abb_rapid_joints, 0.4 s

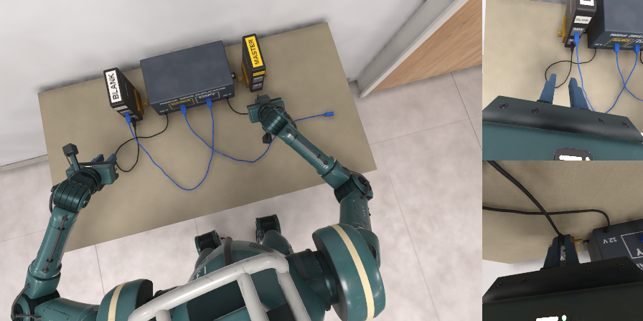R joints 25 28 -36 97 15 -72 38, 555 -201 51, 60 -1 -80, 1 100 0, 10. L joints 19 59 -18 125 51 -79 28, 461 290 187, 54 -12 -83, -21 -98 0, 26. Torso joints 446. Base. Camera 216 -47 1054, 16 -4 -99, -26 -97 -1
T_ROB_R: MoveAbsJ [25.2,28.1,-36.3,97.5,15.2,-71.9,38.1], vmax, fine, tool0;
T_ROB_R: g_MoveTo 10.3;
T_ROB_L: MoveAbsJ [19.1,58.9,-18.5,125.2,51.2,-79.3,28.0], vmax, fine, tool0;
T_ROB_L: g_MoveTo 25.7;
Set_torso [445.8];
Set_base [0.0,0.0,0.0];

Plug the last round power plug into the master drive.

T_ROB_R: MoveAbsJ [25.9,27.6,-36.4,96.0,15.3,-71.2,37.5], vmax, fine, tool0;
T_ROB_R: g_MoveTo 0.0;
T_ROB_L: MoveAbsJ [19.0,58.9,-18.5,125.2,51.2,-79.2,28.0], vmax, fine, tool0;
